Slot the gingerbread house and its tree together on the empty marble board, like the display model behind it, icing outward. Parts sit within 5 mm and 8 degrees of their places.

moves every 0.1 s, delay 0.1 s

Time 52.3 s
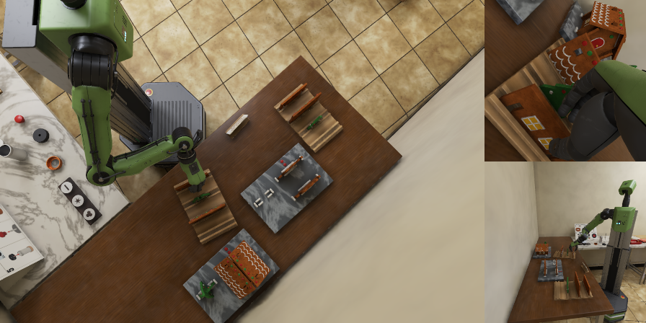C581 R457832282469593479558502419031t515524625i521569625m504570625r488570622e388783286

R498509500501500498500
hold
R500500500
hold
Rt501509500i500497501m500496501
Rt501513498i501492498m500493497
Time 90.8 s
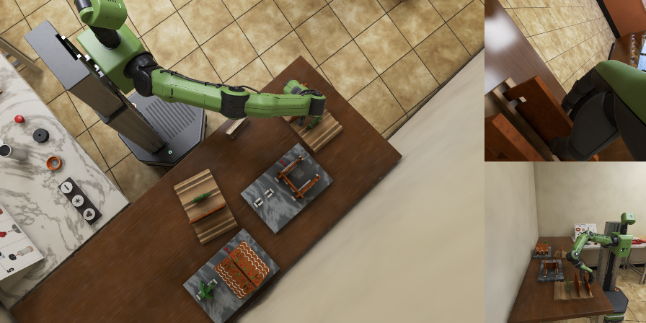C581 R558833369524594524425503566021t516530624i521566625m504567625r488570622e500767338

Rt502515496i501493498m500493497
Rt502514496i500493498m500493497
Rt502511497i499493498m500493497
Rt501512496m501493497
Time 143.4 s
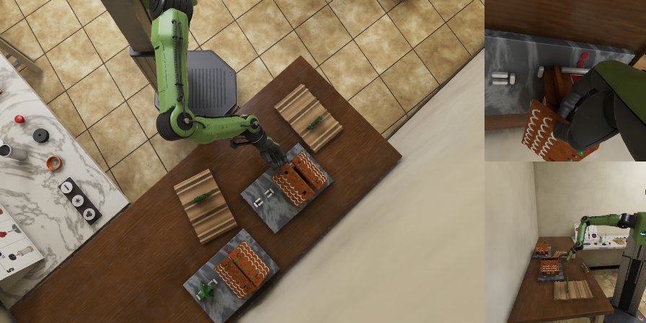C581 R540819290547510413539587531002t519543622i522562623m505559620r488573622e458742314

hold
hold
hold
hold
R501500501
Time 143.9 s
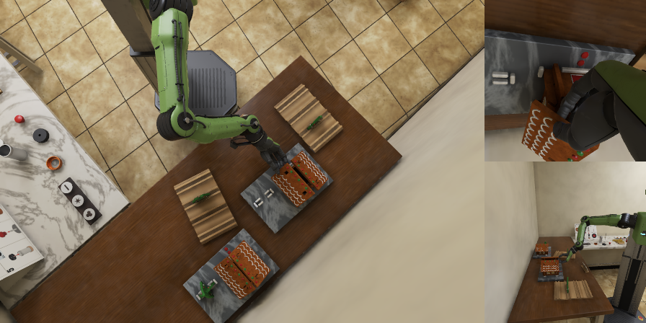C581 R540819290547510413539587531002t519543622i522562623m505559620r488573622e458741314

R501501501501499499500e495506500
R502502501e492508501
R501501501502499499500e496504500
R501502501502499500500e502498500
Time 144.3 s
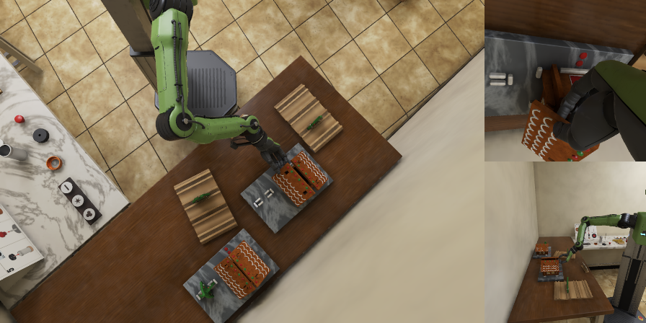C581 R540820290548511413540586533002t519543622i522562623m505559620r488573622e457743314

R502501501501498500500
R502502502501498500500
R501502502502498501500
R501501501502499501500
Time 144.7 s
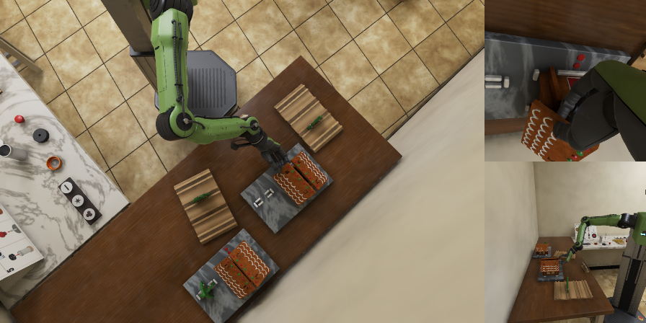C581 R541821291550514415538585536002t519543622i522562623m505559620r488573622e458741314

R502501502502499500500
R502502502502499500500
R501502501502498500500
R501501501
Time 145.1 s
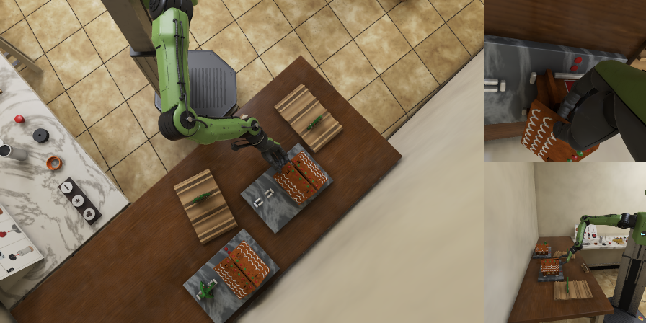C581 R541821291552516416537584539002t519544622i522562623m505559620r488573622e460740314

R501501501502499500500
R502501502502499500500
R502501502502499500500
R501501501
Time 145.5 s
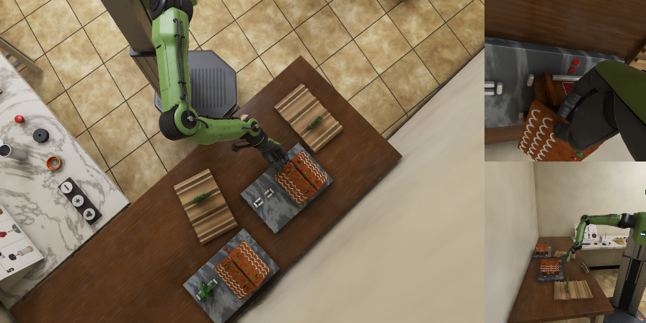C581 R542822292553518417536583542002t519544622i522562623m505559620r488573622e460739314

hold
hold
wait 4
R500499501499499501500
hold
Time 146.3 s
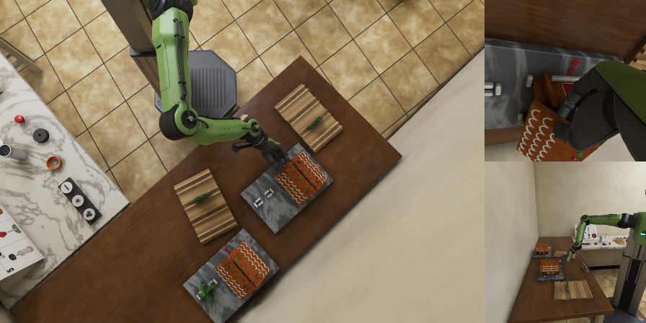C581 R542822292553519417536583542002t519544622i522562623m505559620r488573622e461738314

R500500501
R499500501500500501500
R499500501499500501500
R500499501499499501500
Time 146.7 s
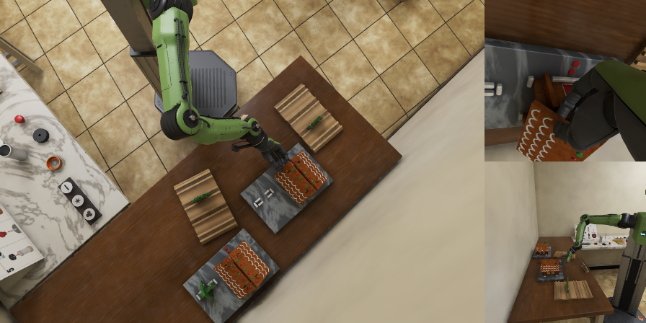C581 R542822292553519418534584541002t519544622i522562623m505559620r488573622e462737314

R500500501
R499500501
R498500502
R498500503
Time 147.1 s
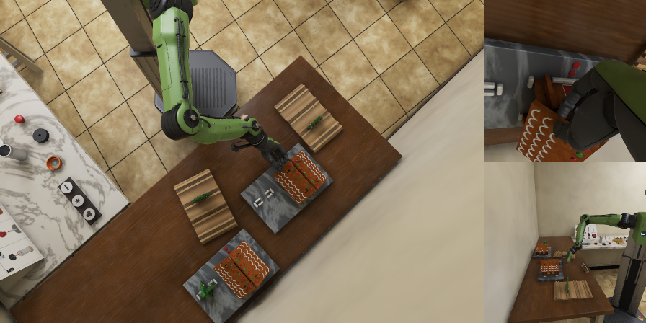C581 R541823292554519418534585541002t519544622i522562623m505559620r488573622e462737314

R499500503
R499500503499500500500
hold
hold
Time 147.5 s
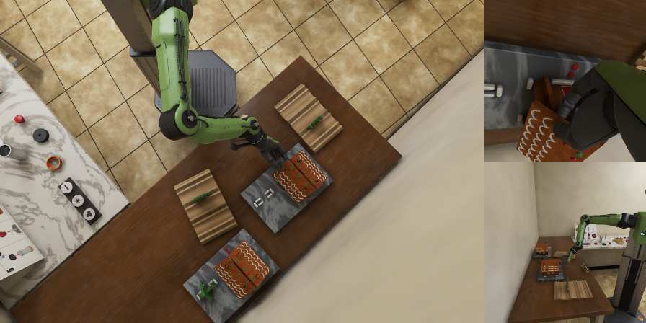C581 R541823293554518418534585541002t519544622i522562623m505559620r488573622e460738314

hold
Rt498485502i500499500m500499500
Rt499486502i500499500m500499500
Rt500485502i500501500
Rt500485501i500501500m500501500
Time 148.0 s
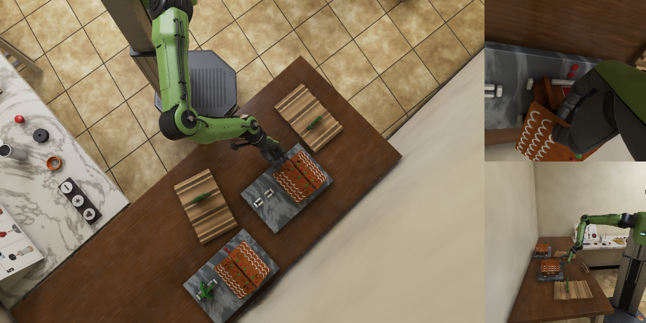C581 R541823293554518418534585541012t518533623i522561623m505558620r488573622e460738314

Rt498487500
Rt498492500
Rt498498500
hold
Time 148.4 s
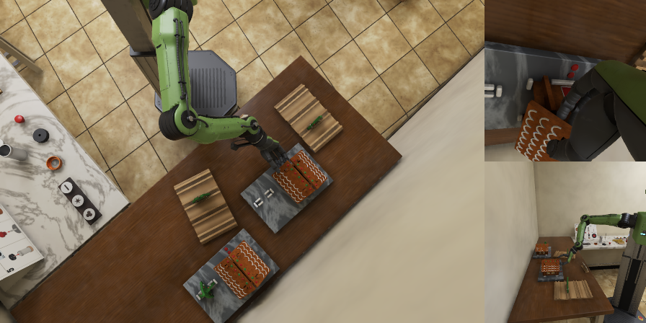C581 R541823293554518418534585541025t516521624i522562623m505559620r488573622e460738314

Rt500501500
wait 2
R499501505
R497501510500500500500
R497497516499501499500
R498491519497502499500t500501500
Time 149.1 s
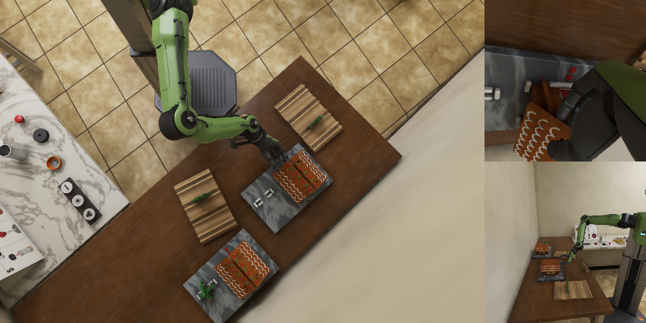C581 R540823296554518417534585540025t516521624i522562623m505559620r488573622e459740314

R502482519496502497500t500503500e496504500
R507476518495502496500t499504500e494507500
R508474516497503494500e496505500
R506477515499505493500t499503501e499502500
